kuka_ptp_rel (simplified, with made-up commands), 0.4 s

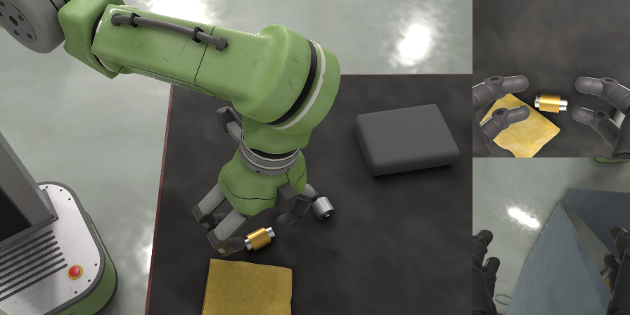R joints 46 79 32 5 112 157 -24, 500 -628 162, 0 0 -100, 0 100 0, 126, tips 18 -74 147, 18 74 147, -18 74 147, -18 -74 147. L joints 26 70 20 14 58 -137 -63, 652 440 18, 0 -12 -99, 1 99 -12, 46, tips 18 31 131, 18 -31 131, -18 -31 130, -18 31 131. Torso joints 781. Camera 884 293 590, -48 27 -84, 52 86 -2

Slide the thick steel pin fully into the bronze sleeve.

R: PTP_REL {A1 -0.07, A2 0.11, A3 -0.26, A4 0.12, A5 0.00, A6 -0.04, A7 0.09}
L: PTP_REL {A1 0.45, A2 -5.86, A3 9.45, A4 0.25, A5 2.54, A6 -1.73, A7 1.60}
L: GRIP(46.3)
